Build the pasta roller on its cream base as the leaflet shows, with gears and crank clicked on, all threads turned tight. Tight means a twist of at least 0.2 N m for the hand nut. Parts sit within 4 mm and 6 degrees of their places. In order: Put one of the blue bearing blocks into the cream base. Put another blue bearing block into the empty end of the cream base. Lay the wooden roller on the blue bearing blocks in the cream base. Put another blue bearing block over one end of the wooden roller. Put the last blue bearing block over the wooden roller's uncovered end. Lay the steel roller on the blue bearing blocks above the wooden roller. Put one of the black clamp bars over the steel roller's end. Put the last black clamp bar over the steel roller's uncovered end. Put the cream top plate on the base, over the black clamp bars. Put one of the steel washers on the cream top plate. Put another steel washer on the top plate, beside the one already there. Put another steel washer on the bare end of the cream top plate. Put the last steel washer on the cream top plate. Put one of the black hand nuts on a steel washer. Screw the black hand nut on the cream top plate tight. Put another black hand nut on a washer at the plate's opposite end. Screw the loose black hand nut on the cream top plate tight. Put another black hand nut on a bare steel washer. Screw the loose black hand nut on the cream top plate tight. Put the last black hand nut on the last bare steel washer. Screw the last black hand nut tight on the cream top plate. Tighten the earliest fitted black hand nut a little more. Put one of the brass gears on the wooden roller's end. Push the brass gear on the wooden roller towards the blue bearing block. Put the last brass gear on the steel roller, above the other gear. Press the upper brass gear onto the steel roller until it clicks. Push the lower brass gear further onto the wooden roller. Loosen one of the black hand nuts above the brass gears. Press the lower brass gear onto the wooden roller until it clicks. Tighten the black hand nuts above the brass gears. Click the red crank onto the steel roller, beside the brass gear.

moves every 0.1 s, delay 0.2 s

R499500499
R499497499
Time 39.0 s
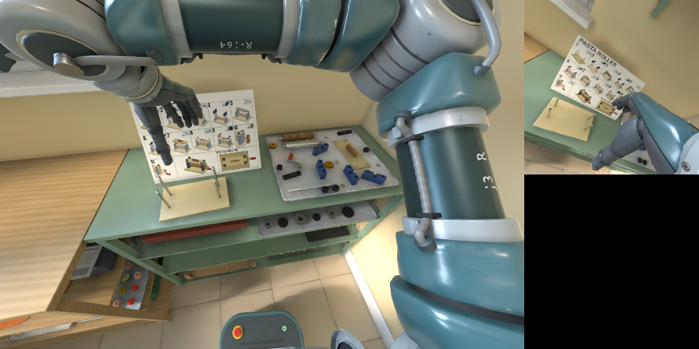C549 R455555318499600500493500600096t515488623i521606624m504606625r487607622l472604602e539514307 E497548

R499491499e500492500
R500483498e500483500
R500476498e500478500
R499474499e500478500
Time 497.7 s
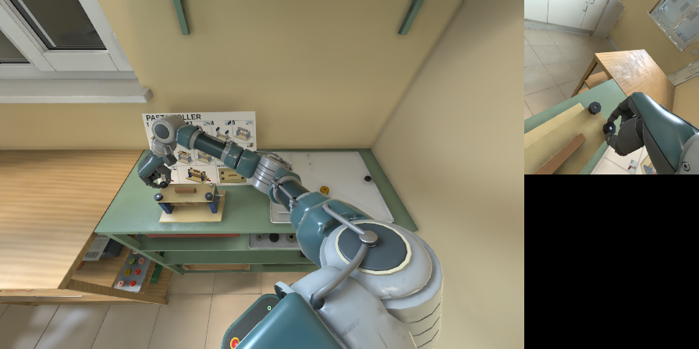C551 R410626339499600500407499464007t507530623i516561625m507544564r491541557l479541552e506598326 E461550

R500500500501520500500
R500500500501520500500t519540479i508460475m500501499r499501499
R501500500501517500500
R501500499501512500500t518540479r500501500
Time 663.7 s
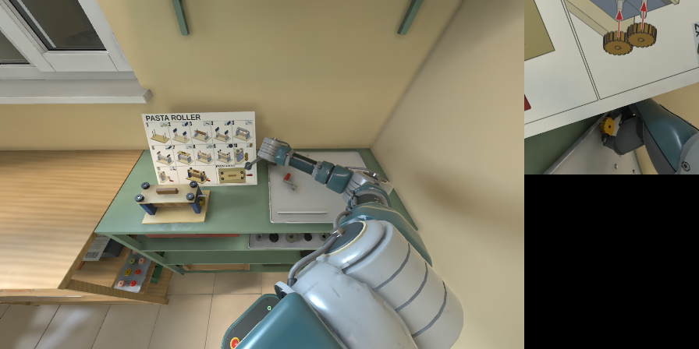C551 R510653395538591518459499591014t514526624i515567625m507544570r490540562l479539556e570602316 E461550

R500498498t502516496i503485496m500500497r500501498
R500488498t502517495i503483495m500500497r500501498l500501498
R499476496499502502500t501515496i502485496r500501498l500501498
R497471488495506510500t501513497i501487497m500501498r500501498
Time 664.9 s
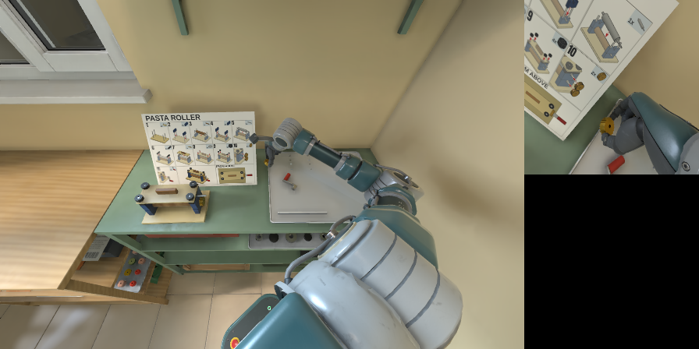C551 R504634376486598487483511598014t515527624i515568625m507545563r490542556l478542551e581596310 E461550

R494485472488512523500
R493485472488511524500
R489486471488511524500
R480491468488511523500
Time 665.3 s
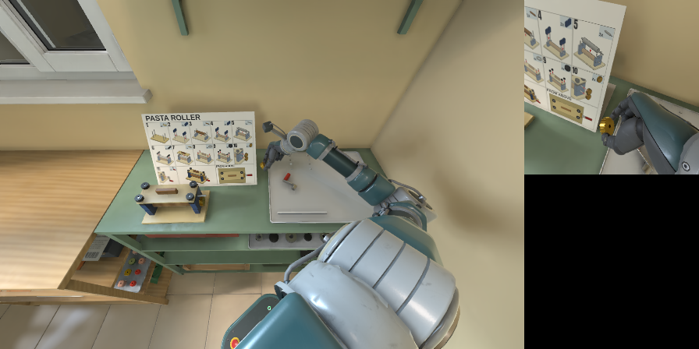C551 R501627365450583476494525597014t515527624i515568625m507545563r490543556l478542551e586601300 E461550

R470497467488511522500
R459506468490509518500
R452512471493507514500
R449515473495505510500
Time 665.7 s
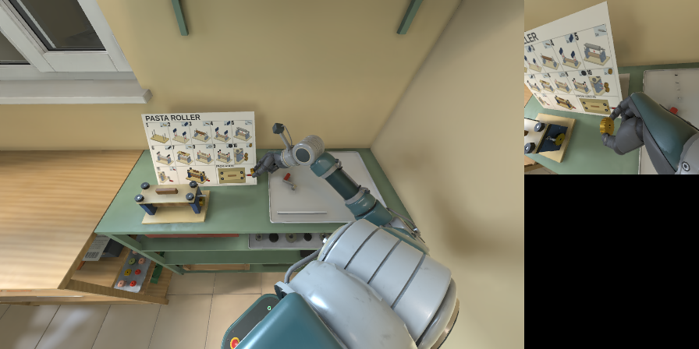C551 R490624352422557474499541591014t515527624i515568625m507545563r490543556l478542551e583615287 E461550

R449516475496504509500
R451517477496504508500
R455517480497503507500
R466516487498502504500
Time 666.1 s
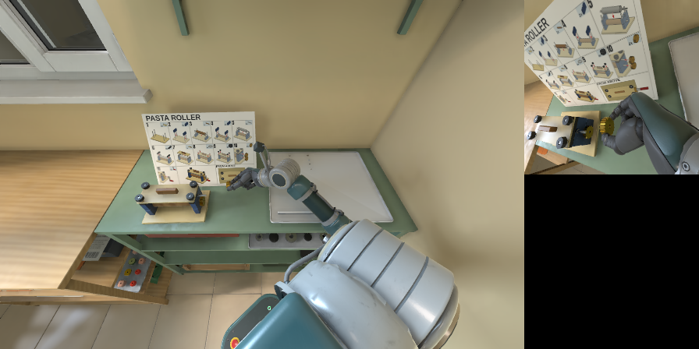C551 R469630341413542476499548588014t515527624i515568625m507545563r490543556l478542551e571627279 E461550

R478514494
R490508497
hold
hold
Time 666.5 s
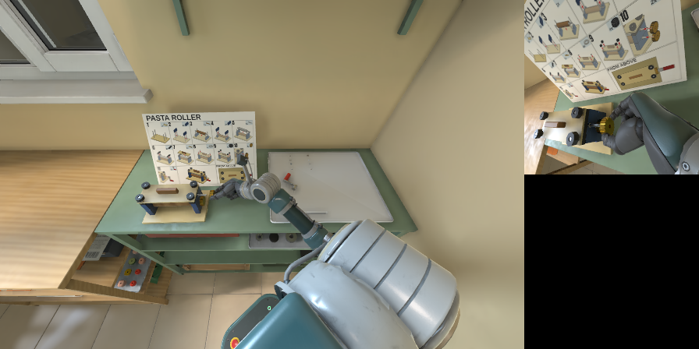C551 R456637336410537477499550586014t515527624i515568625m507545563r490543556l478542551e559634274 E461550

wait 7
R500500499
R500500500
hold
hold
hold
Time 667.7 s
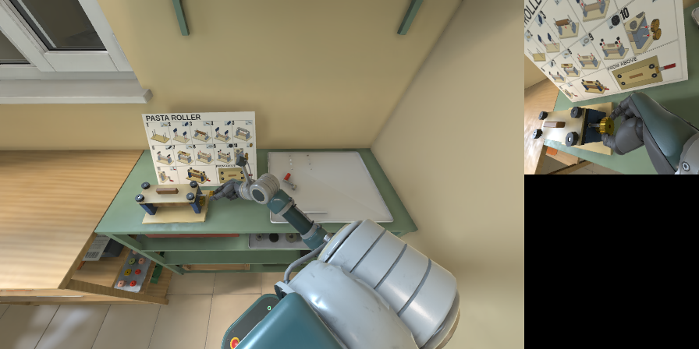C551 R456637336410537477499550586014t515527624i515568625m507545563r490543556l478542551e559635274 E461550

R499499499
R497499499
R495499499500501500500
R494499499
R494498500t500516496r500501500
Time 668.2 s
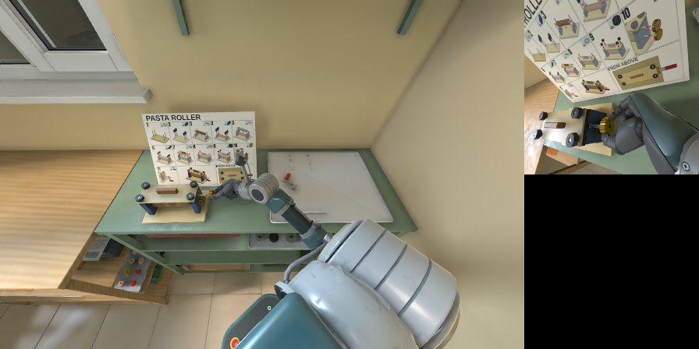C551 R455637337410537477499550586014t515527624i515568625m507545563r490543556l478542551e558635274 E461550

R495499500
R495499499
R496499498
R496499498
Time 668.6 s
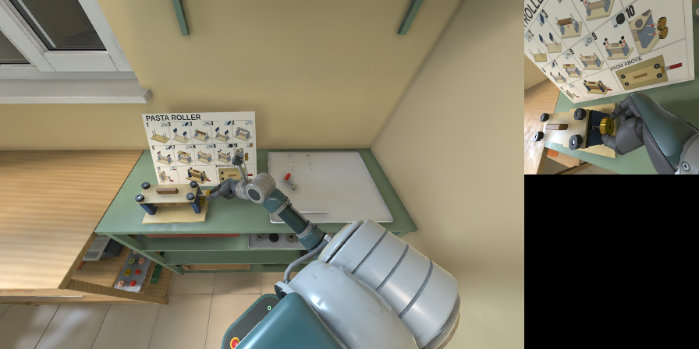C551 R452637337410537478499550586014t513527624i515567625m507545563r490543556l478542551e556635275 E461550

R496500499
R495499499
R495499499t503517496
R495499499
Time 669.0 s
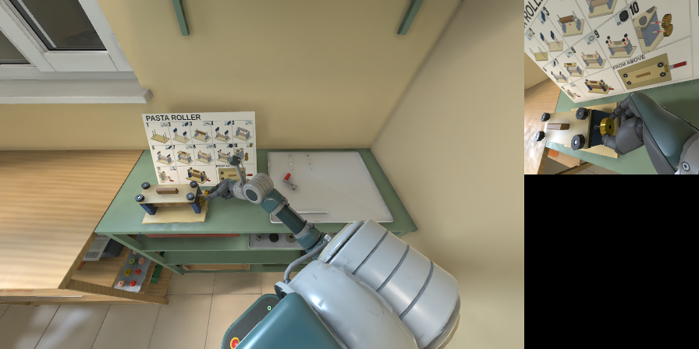C551 R451637337410537477499550586014t513527624i515567625m507545563r490543556l478542551e554636275 E461550

R495499498
R495499498
R495500499
R495500499
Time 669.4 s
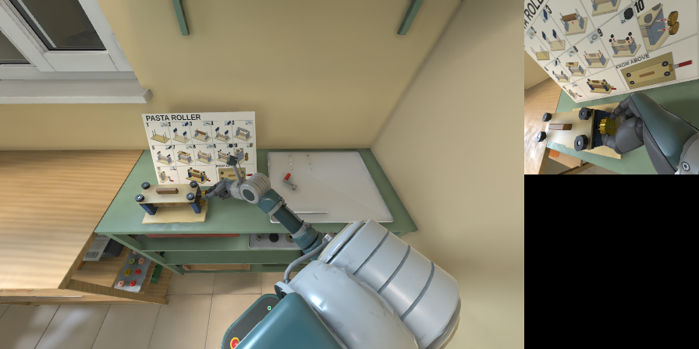C551 R448637337410537477499550586014t514527624i515567625m507545563r490543556l478542551e552636275 E461550

R495499499
R495499499
R495499498
R495499498
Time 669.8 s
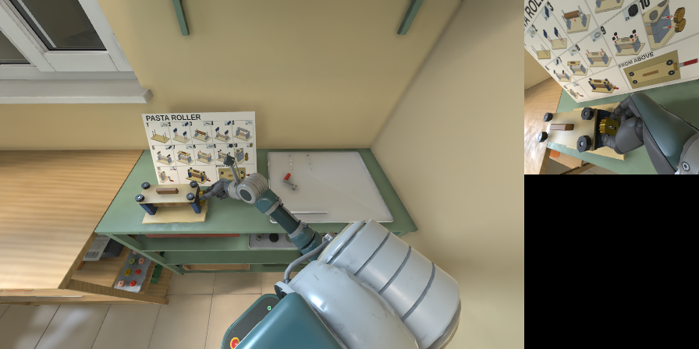C551 R446637337410537477499550586014t514527624i515567625m507545563r490543556l478542551e550637276 E461550

hold
hold
hold
Rt501510497i502489497
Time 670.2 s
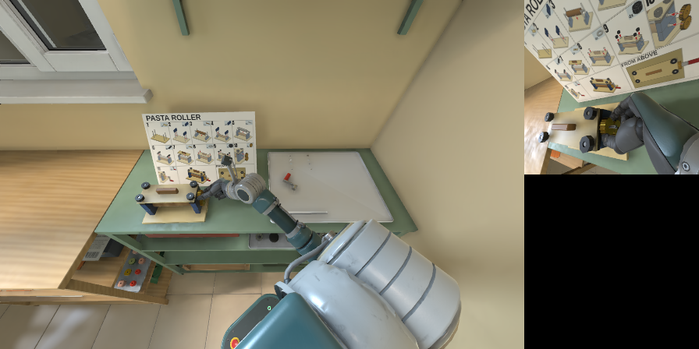C551 R445637337410537477499551586014t514527624i515567625m507545563r490543556l478542551e548637276 E461550

Rt500502500i500498500
Rt500499500i500501500
Rt500499500i500501500
Rt500498500i500502500
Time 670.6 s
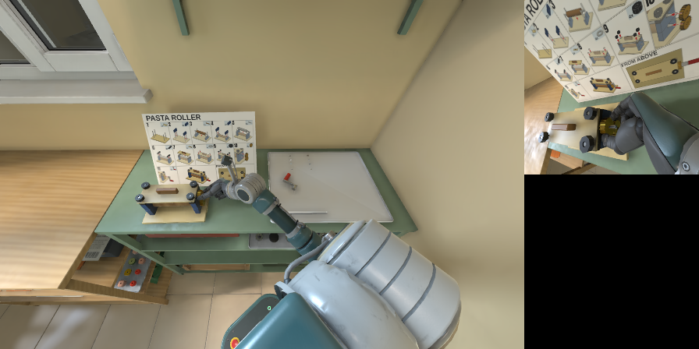C551 R445637337410537477499550586015t514526625i515568626m507545563r490543556l478542551e548637276 E461550

Rt500498500i500502500
Rt501494500i500505500m500499503r500498502l500499502
Rt501495500i500504500m500499506r500499504l500499503
Ri500502500r500498507l501498506
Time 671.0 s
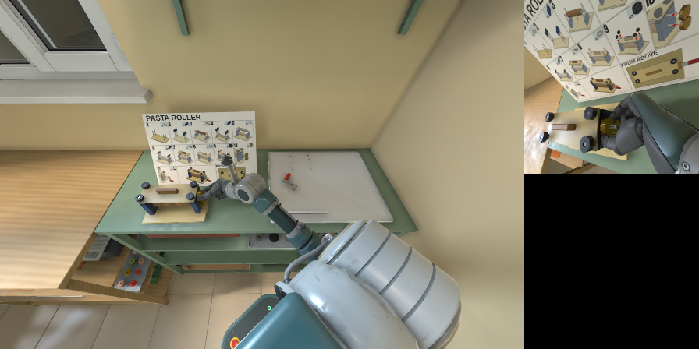C551 R445637337410537477499550586019t514524625i515571626m507545563r490543556l478542551e548637276 E461550

Rm500500506l500500504
R502499499503500500500m499500506r500500504l500500502
R507497498510499498500r500500502l500500502
R511495497516499497500t500505500i500495500m500500503r500499503l501499503
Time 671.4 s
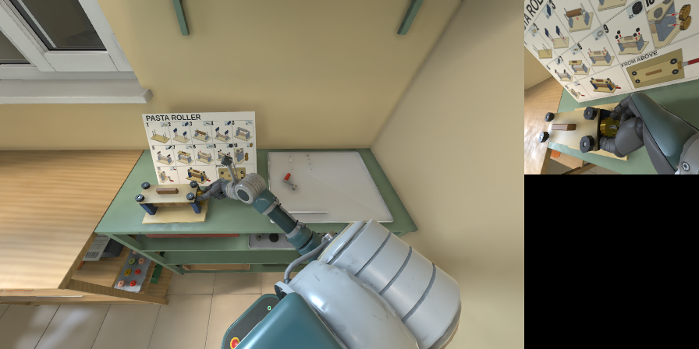C551 R445637337410537478499550587024t515519625i515574626m507544570r490541563l478540556e548637276 E461550

R507493495518499497500t501511498i501489498m500500501r500499502
R502492494518499497500t500502500i500498500m500500501
R500493495517498497500t500503500i500496500
R500497497517498497500t500502501i500498501
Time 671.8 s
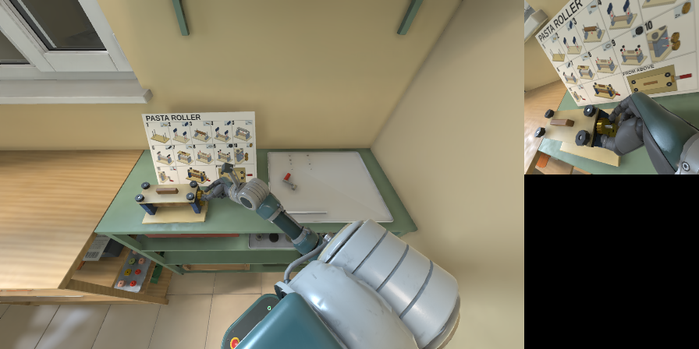C551 R448635336412545486499529596014t515526624i515567625m506543574r490540566l479539559e553637273 E461550

R500498498518499497500i500495500
R500498497515499497500t500505500i500494500
R498499497508499498500t500505500i500494500
Rt500505500i501494500
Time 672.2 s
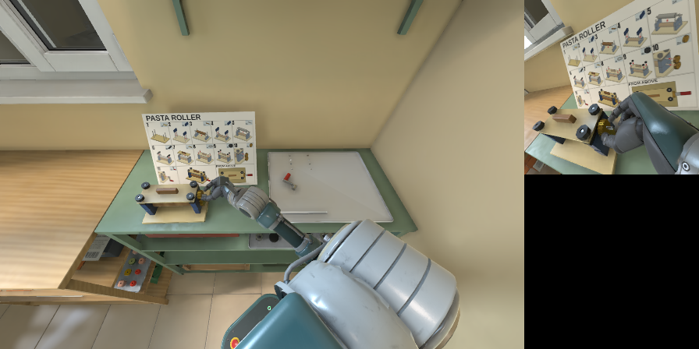C551 R449634336415552496498504600011t515528625i515565626m506543574r490540566l479539559e555637270 E461550

Rt500505500i501495500
Rt499505500
Rt501512496i502487496m500500499
Rt500501500i500499500m500501500
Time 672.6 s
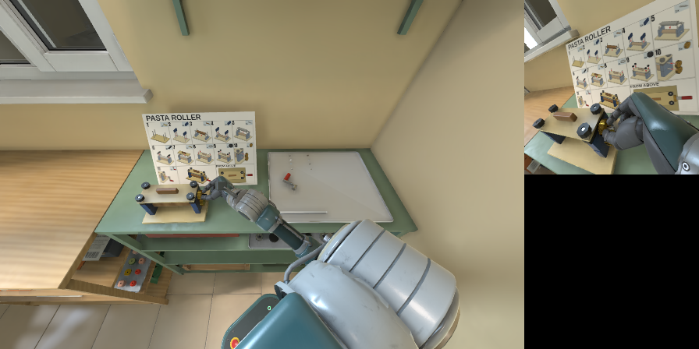C551 R448634336415553498497500600001t515534625i516558626m506543574r490540566l479539559e555637269 E461550

Rt500499500m500500501
Ri499504501m500500501
hold
hold
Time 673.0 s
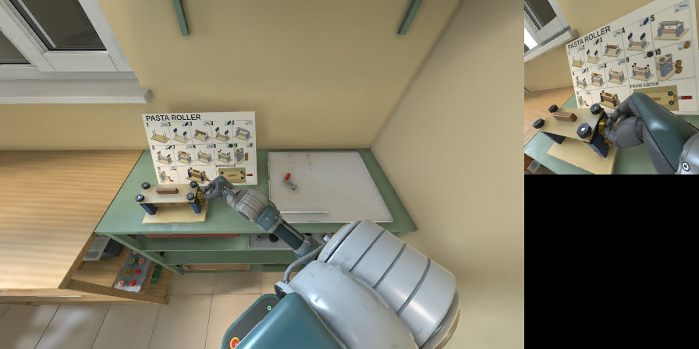C551 R448634336415553498497500600000t515537624i517556626m506544575r490540566l479539559e555637269 E461550

hold
R499500499
R499501499
R499502498
R498502498
R497500498
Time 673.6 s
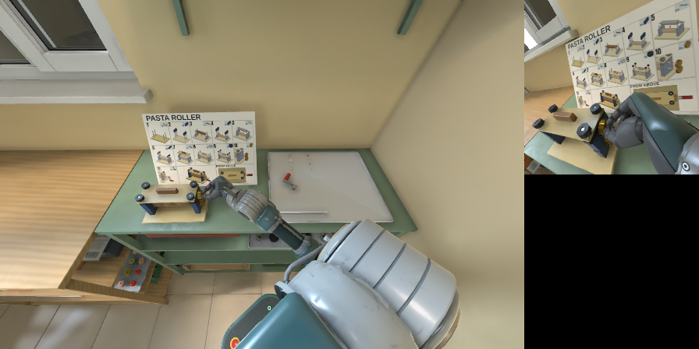C551 R448634336415553498497500600000t515537624i516556625m506544575r490540566l479539559e555637269 E461550

R496499498
R496500499
R500500499
Ri500501501
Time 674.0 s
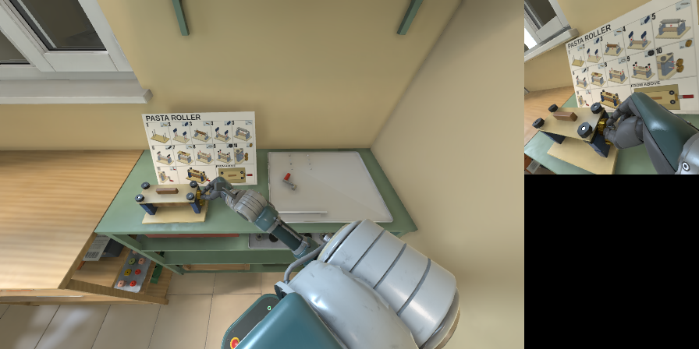C551 R447635335415553498497500600000t515537624i516556625m506544575r490540566l479539559e554637268 E461550

hold
Ri500501500
hold
hold
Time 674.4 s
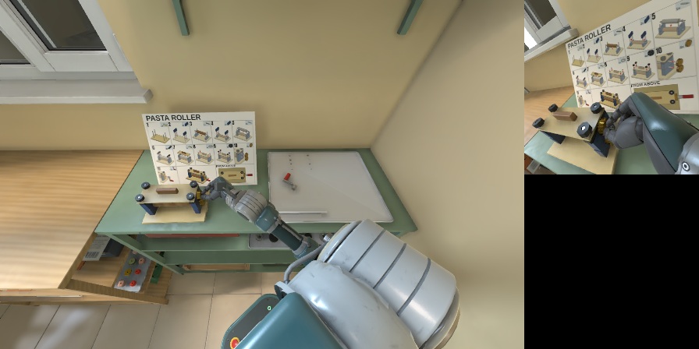C551 R447635335415553498497500600000t515537624i516556626m506544575r490540566l479539559e554637268 E461550

R496500499
R493501499
R491502498
R490503497i499502501
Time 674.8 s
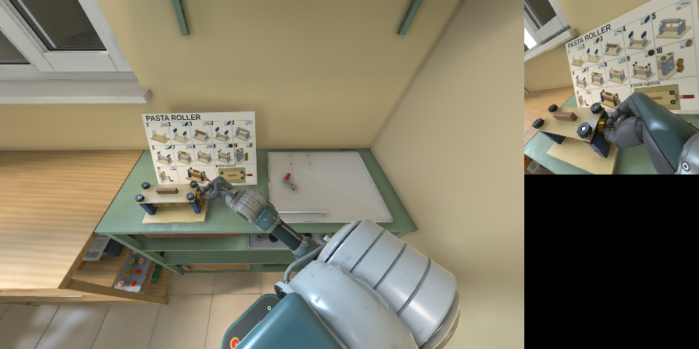C551 R447635336415553498498500600000t515537624i516556625m506544575r490540566l479539559e554637268 E461550

R490503497
Rt500501500i500501501
Rt501506498i501496498m500500498r500500499l500500499
R491503497500499501500m500500497r500500498l500500498
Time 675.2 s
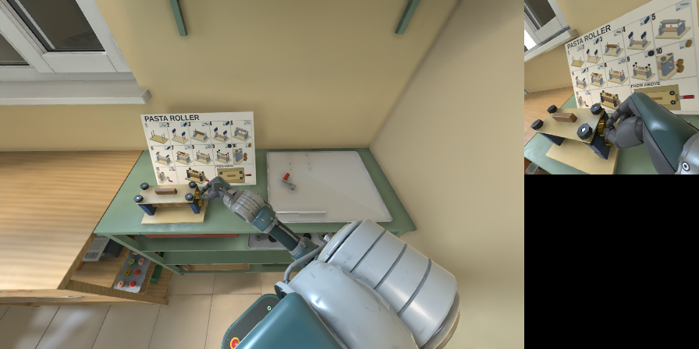C551 R445635336415553499498499600000t515537624i516554625m506544575r490540566l479539559e551638268 E461550

Rm500500497r500500497l500500497
Rm500500497r500500497
Rm500500497r500501498
hold
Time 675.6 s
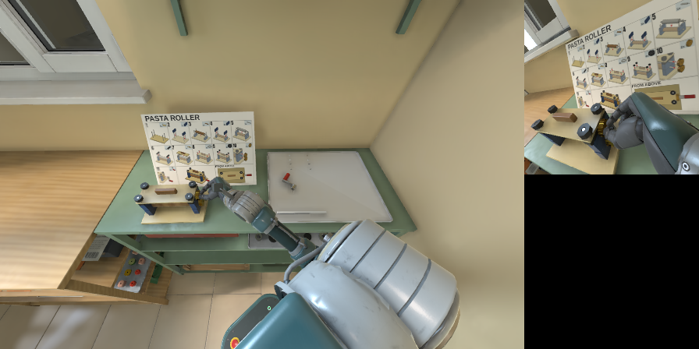C551 R445635336415553499498499600000t516537624i516554624m506544572r490540563l479539557e551638267 E461550

Rm500500499
hold
hold
hold
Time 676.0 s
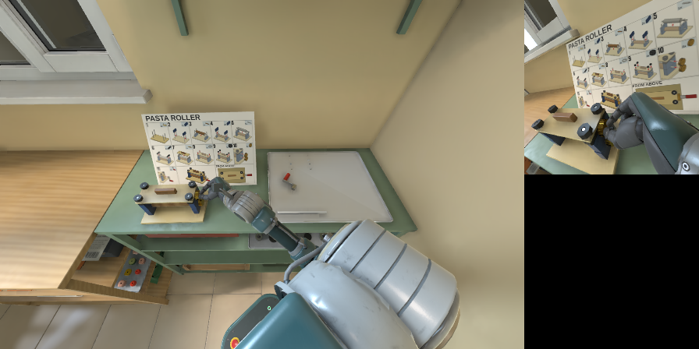C551 R445635336415553499498499600000t516537624i516554624m506544570r490541562l479539556e551638267 E461550

hold
hold
R506499497t500504499i500497500m500500501r500500501
R518496495500499499500t499494500i499507501m500500502r500500502l500500501
R526492485506497495500t499479502i498522502l500500502
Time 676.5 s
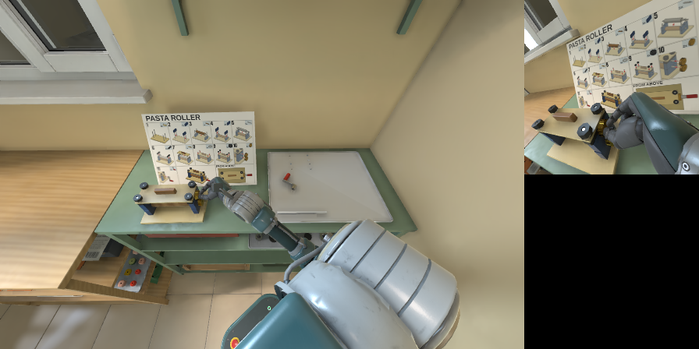C551 R445635336415552499498499600000t516537624i516554624m506544570r490541562l479539556e551638268 E461550

R527491472513495491500t500473501i499527501m500500502r500500502l500500503
R520494464519493487500m500500502r500500502
R510498463521491485500i500510499m500500502
R503500470522491485500t500496500m500500502r500499501
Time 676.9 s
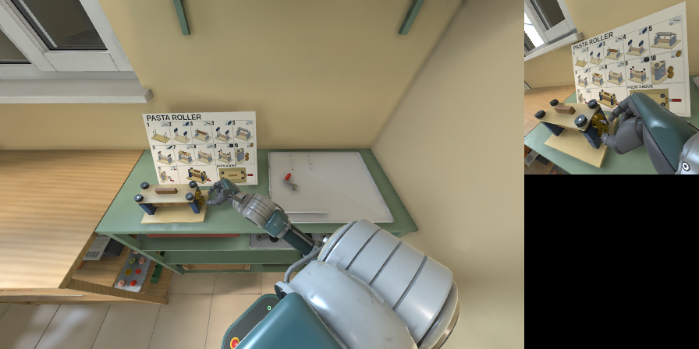C551 R455633330419559500494490599021t515522625i515572626m506544572r490541564l478539558e563634264 E461550

R499500479522491485500e512493501
R497501486521491484500
R495502491521491484500
R494501493522491485500
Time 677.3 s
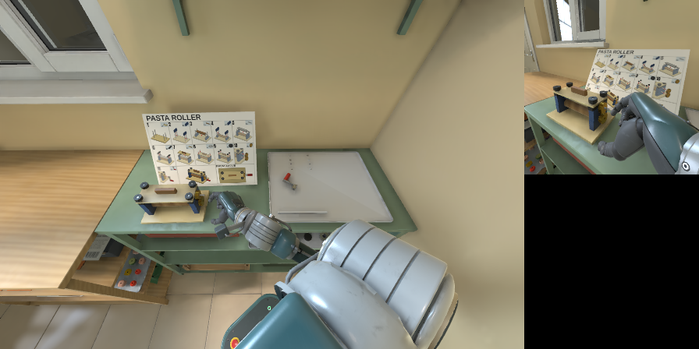C551 R458633318433573513476463589036t515511624i515582625m506544574r490540566l478539559e570631260 E461550

R493501493522491484500
R494502493522491484500
R494502493522491485500
R494503493521490485500e502497518
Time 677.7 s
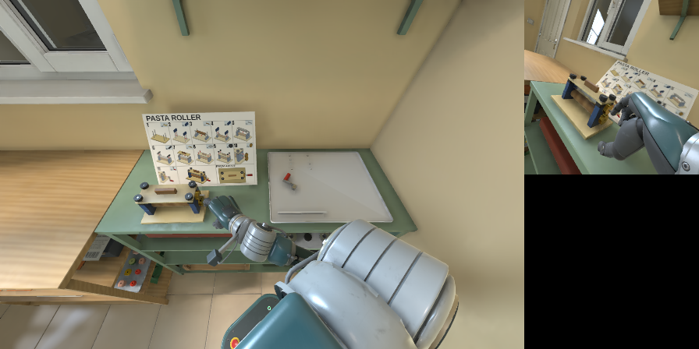C551 R457634315449581530454445569036t515511624i515582625m506544574r490540566l478539559e570631265 E461550

R494503493521491484500e501496520
R495503493522491484500e500497517
R494503492522491484500e500497514
R495504492521491485500e499497514
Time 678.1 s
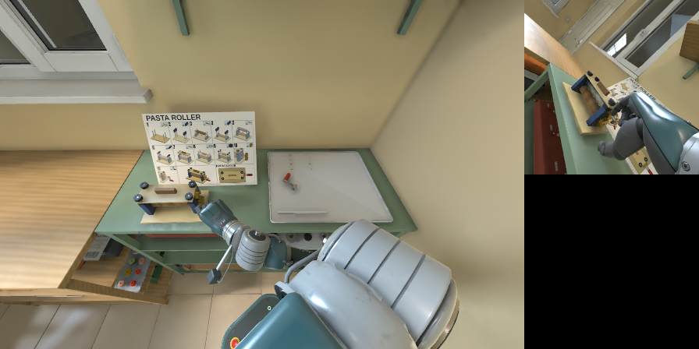C551 R455634313462578550432440542036t515511624i515582625m506544574r490540566l478539559e570630271 E461550

R495504494521491485500
R494505495522491484500
R492505498522491484500
R488508503521491484500
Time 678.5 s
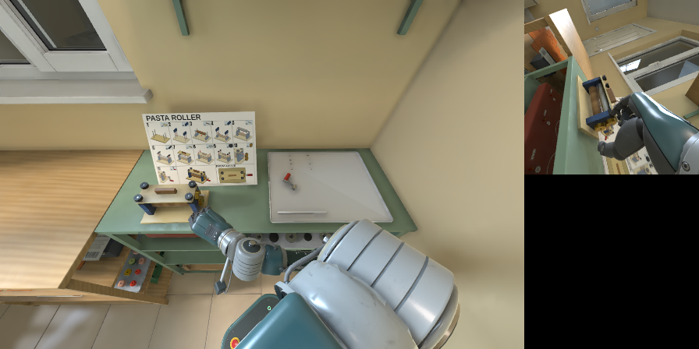C551 R453635311471566570415449513036t515511624i515582625m506544574r490540566l478539559e569629277 E461550

R484511509521491485500
R480513517520491485500
R478514521519492486500e483496529
R481512519515493490500
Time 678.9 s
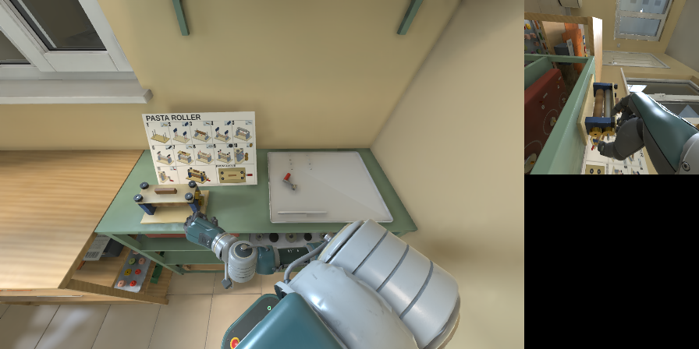C551 R448638313474546585405470488036t515511624i515582625m506544574r490540566l478539559e565629284 E461550

R487509514510495493500
R493504506
R498500500501499499500
hold
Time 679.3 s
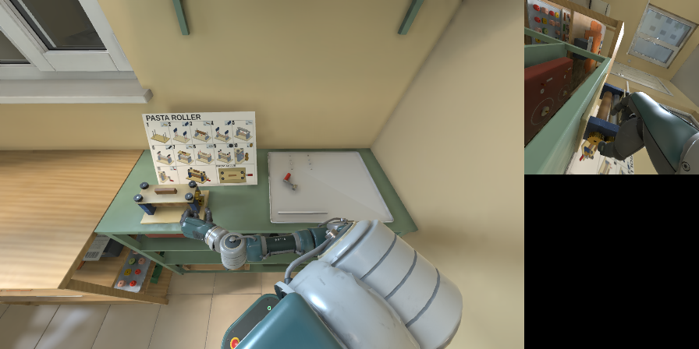C551 R440643321472531591404490474036t515511624i515582625m506544574r490540566l478539559e559627293 E461550

hold
hold
R497501505500501500500t500498500i500502500
R495502510500503500500
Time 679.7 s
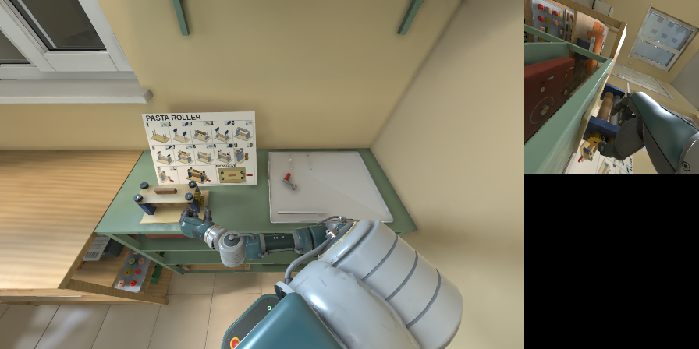C551 R440643322471530591404491473036t515511624i515582625m506544574r490540566l478539559e558627294 E461550

R494503512500503500500
R495502511500502500500
R497501506
hold
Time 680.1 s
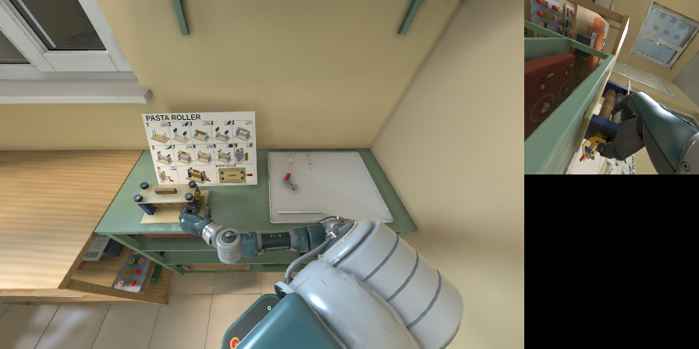C551 R438644326474530592403491476039t515510624i515584625m506544574r490540566l478539559e556628295 E461550

hold
hold
R500500500
R499500502
R499501503
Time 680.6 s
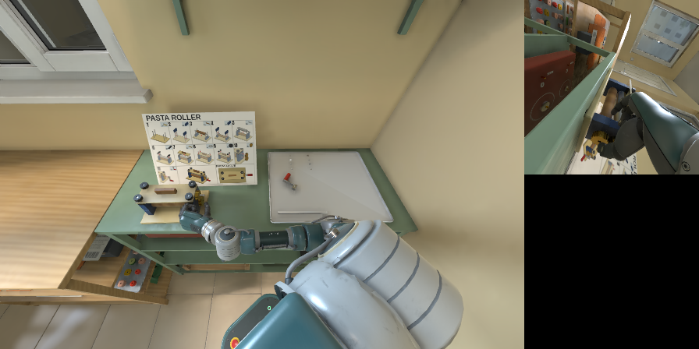C551 R437644328475530592403491476039t515510624i515584625m506544574r490540566l478539559e555628295 E461550

R499501502
R499501502
R499500502
R499501503
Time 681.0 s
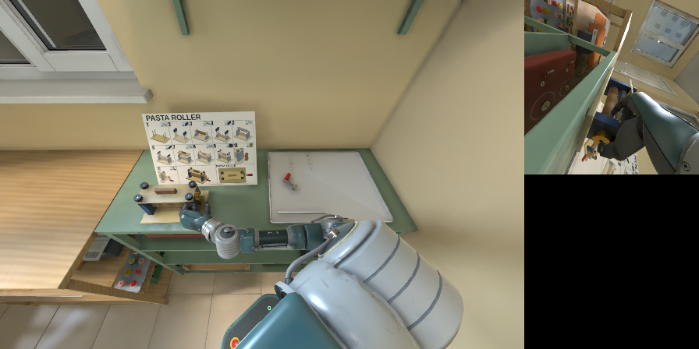C551 R437644329475530592403491476039t515510624i515584625m506544574r490540566l478539559e555628295 E461550

R499501503
R500499499
Rr499500501
R500500499
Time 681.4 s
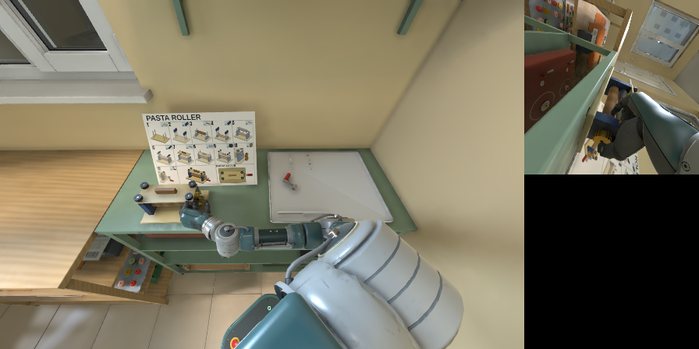C551 R436645330474530592403491476039t515510624i515584625m506544574r490540566l478539559e554628296 E461550

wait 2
Rr500501500
Ri500501501
R499501501
R499501504
R498502507
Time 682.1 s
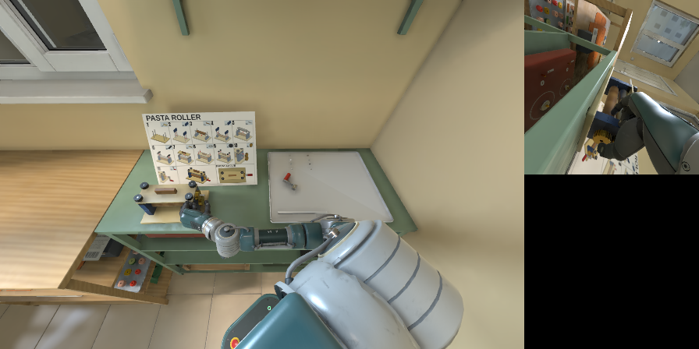C551 R437645330475530592403491476040t515509624i515585626m506544574r490540566l478539559e554628296 E461550

R498502509501501500500
R498502509r500500501
R499502509i500499500
Rr501499501
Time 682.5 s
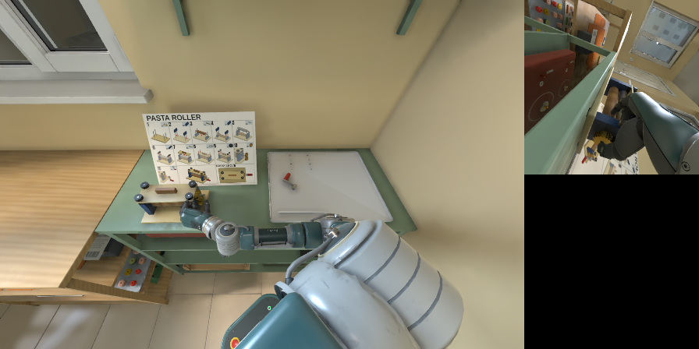C551 R436645331473530592404490475040t515509624i515586626m506544574r490541565l478539559e554628297 E461550

Ri500498499
Rm500499501r500499502
R499502508502504500500
R499503508505507501500
R498503508506508501500i500497501
